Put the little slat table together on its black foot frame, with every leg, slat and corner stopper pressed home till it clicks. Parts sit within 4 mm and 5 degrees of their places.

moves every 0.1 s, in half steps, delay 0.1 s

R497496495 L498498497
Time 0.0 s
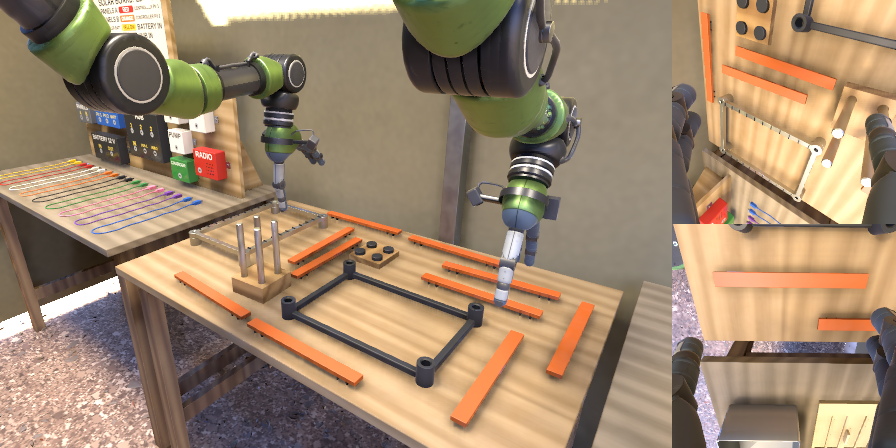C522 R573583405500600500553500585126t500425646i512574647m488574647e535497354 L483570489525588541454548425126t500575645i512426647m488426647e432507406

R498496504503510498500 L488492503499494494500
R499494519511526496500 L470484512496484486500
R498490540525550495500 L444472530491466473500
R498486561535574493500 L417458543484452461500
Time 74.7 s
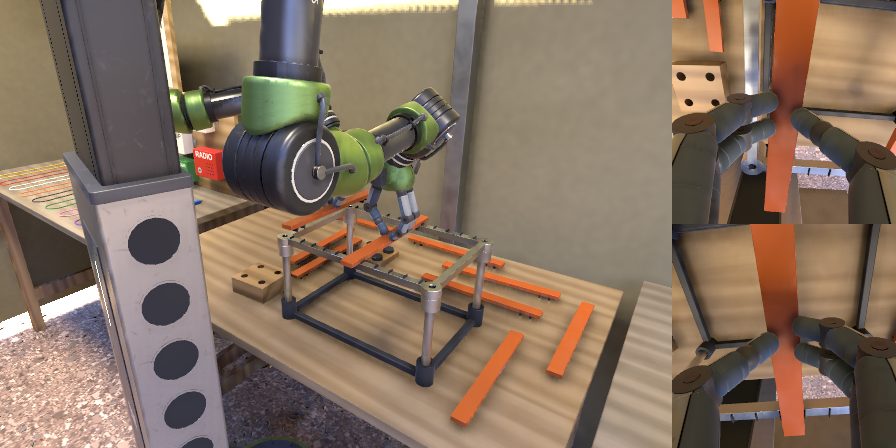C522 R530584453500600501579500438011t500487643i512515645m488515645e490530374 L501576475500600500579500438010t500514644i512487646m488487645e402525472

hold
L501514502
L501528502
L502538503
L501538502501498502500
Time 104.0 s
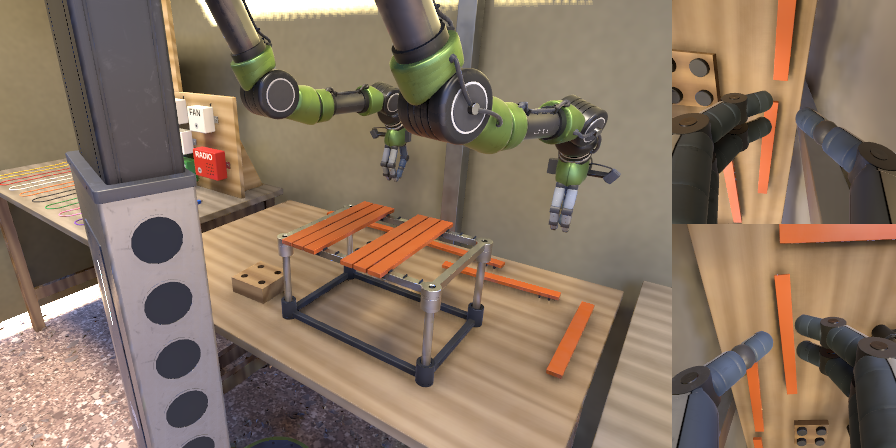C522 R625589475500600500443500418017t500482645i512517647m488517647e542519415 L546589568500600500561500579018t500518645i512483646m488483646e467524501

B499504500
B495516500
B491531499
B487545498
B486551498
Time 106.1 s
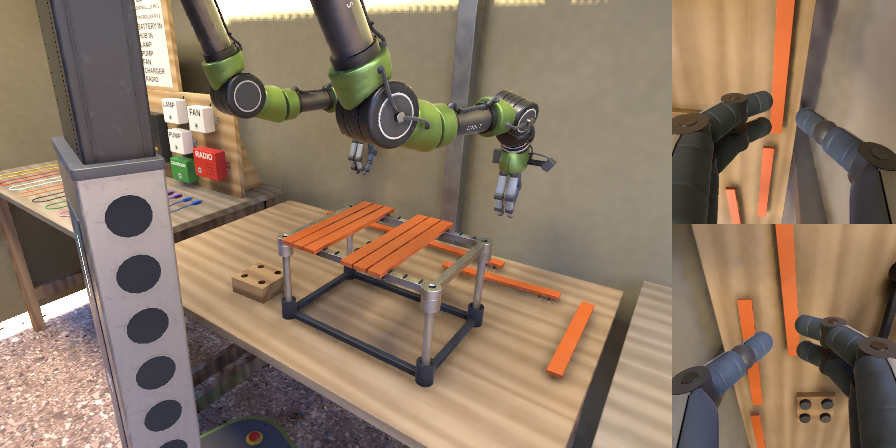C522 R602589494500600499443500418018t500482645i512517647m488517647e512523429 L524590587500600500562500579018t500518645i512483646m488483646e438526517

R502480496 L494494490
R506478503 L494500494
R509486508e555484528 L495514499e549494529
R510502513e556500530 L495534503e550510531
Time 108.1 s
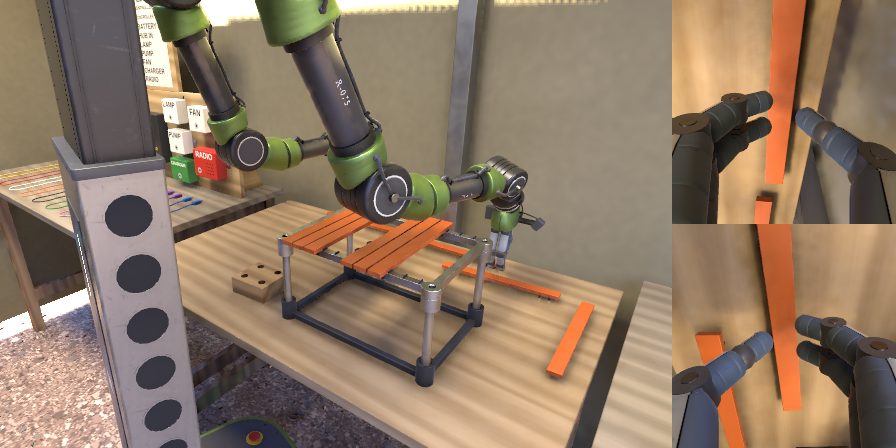C522 R601622492500600499443499418018t500482645i512517647m488517647e512555429 L524621586500600500562500579018t500518645i512483646m488483646e439559517

hold
hold
hold
hold
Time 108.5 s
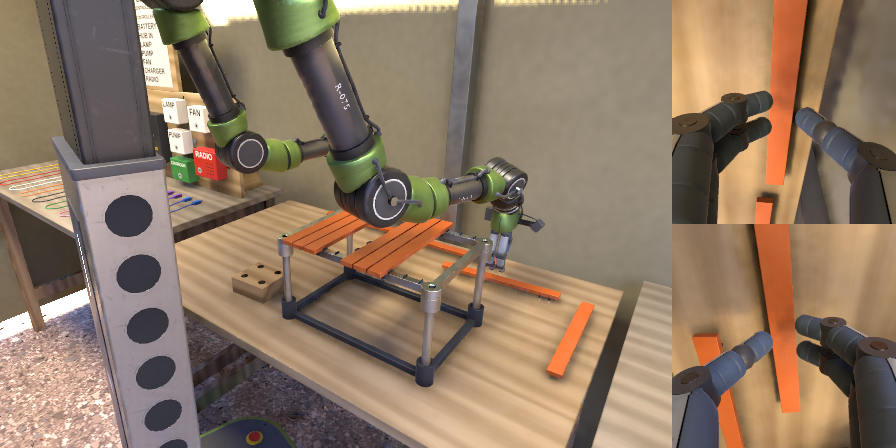C522 R601622492500600500443500418018t500482645i512517647m488517647e512555429 L523621585500600500562500579018t500518645i512483646m488483646e439559516

R504484507 L495504503
R507484508 L492506502
R507484508 L490506503
R507484508
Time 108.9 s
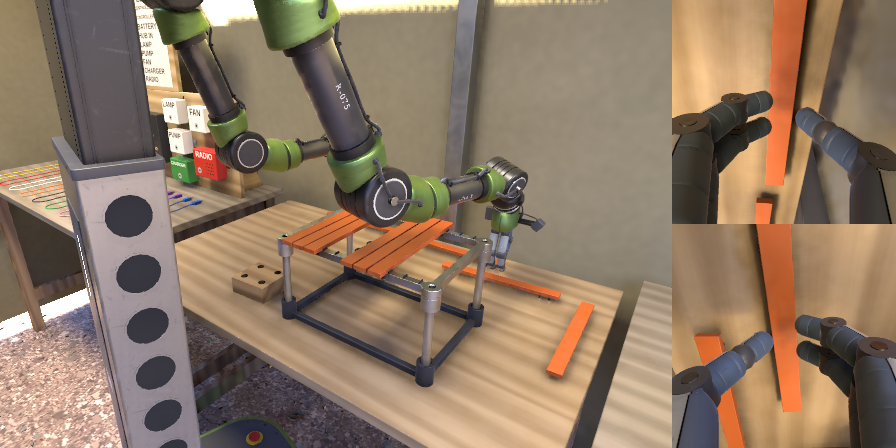C522 R601622492500600500443500418018t500482645i512517647m488517647e513555429 L523621586500600500562500579018t500518645i512483646m488483646e438559517

hold
hold
hold
hold
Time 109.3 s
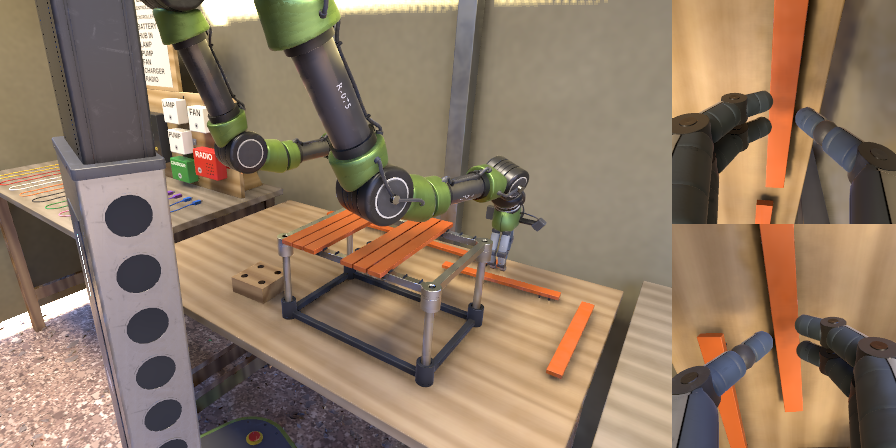C522 R602622492500600499443499418018t500482645i512517647m488517647e513555430 L523622586500600500562500579018t500518645i512483646m488483646e438559516

hold
R502482508 L495504503
R503482510
hold
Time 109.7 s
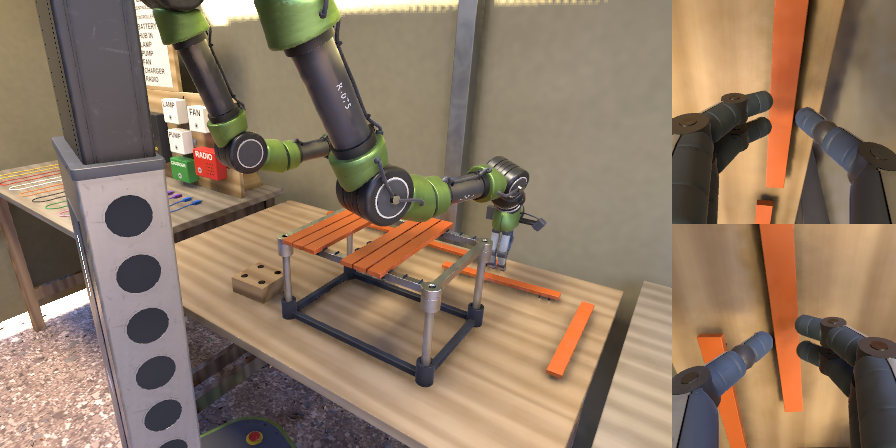C522 R602621492500600499443500418018t500482645i512517647m488517647e513555430 L523622586500600500562500579018t500518645i512483646m488483646e438559517

L495502503
hold
R503484505
hold
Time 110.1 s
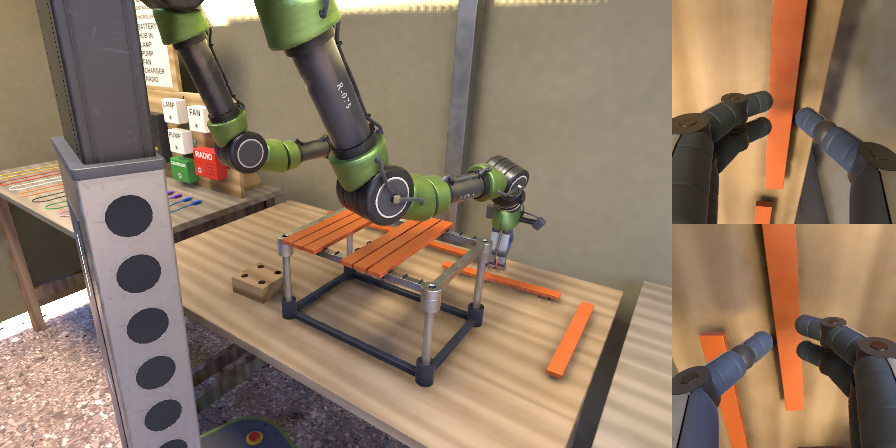C522 R602621493500600499443499418018t500482645i512517647m488517647e513555430 L523622586500600500562500579018t500518645i512483646m488483646e438559517

L496502500
R502490503 L496508498498498501500
R503498501502500499500 L497516495497498502500
R503508501 L499528494
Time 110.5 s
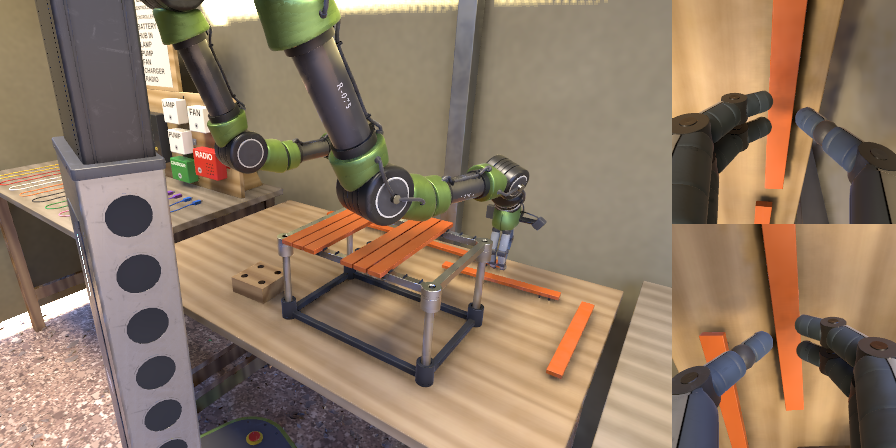C522 R602621492500600499443500418018t500482645i512517647m488517647e513555430 L523622586500600500561500579018t500518645i512483646m488483646e439559517

R505514504 L499536494497500502500
R506514506 L497540495
R508512507503500494500 L496536498
R509504508 L495530499
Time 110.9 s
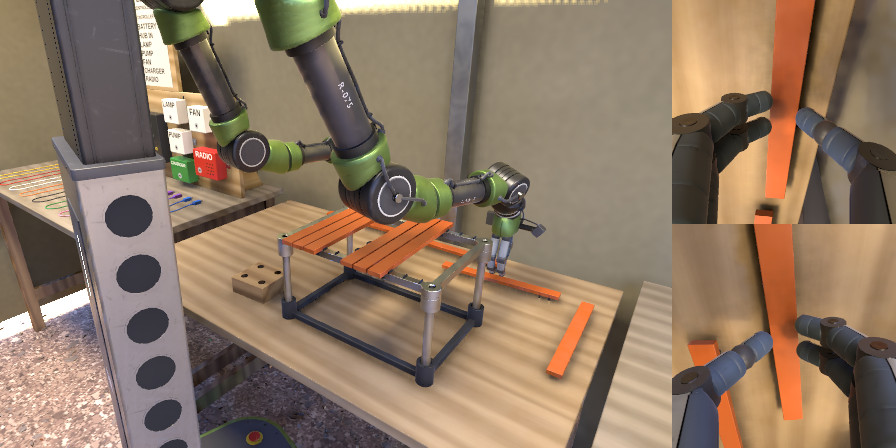C522 R601627492498600499443498418018t500482645i512517647m488517647e514554430 L523628585498600498561503579018t500518645i512483646m488483646e440558518

R510496510 L496524500
R509488511 L496516500
hold
Li500501500
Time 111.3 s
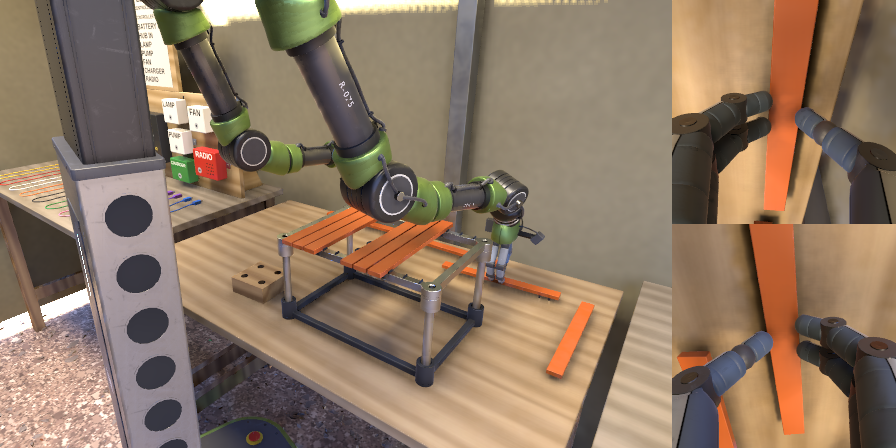C522 R601630492498600499443498418018t500482645i512517646m488517647e515554431 L523630585499600498561502579018t500517645i512482646m488483646e440558518

Lt500501501
hold
hold
Rt500504499i500496499m500495499 L493508500498498501500t500496499i500504499m500504499
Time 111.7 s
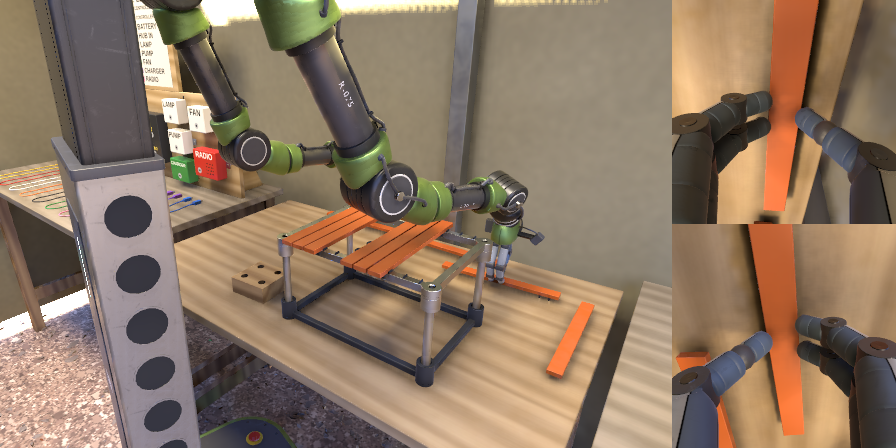C522 R601630492499600499443498418018t500482645i512517646m488517647e515554431 L523630585499600498561502579018t500518645i512483646m488483646e441558518

R511474512501500495500t500505499 L493504500t500495498
hold
R509472511t500504499 L493502500498500501500
hold
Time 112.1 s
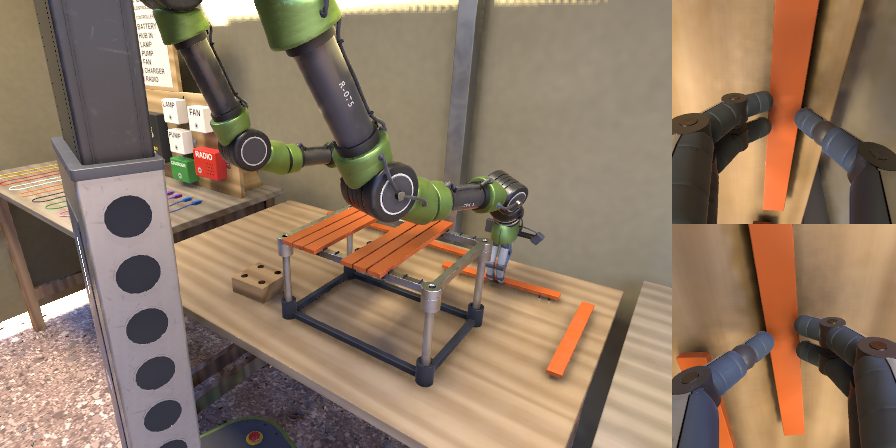C522 R602630492498600498442497418016t500484645i512516646m488517647e515554431 L523630585499600498561502579016t500517645i512483646m488483646e441558518

Rm500496498
Rt500504499i500496499m500495498 L495502499
Rt500505499i500496499 Lm500503499
Rt500505498i500496499m500496499 Lt500497499i500503499m500503499
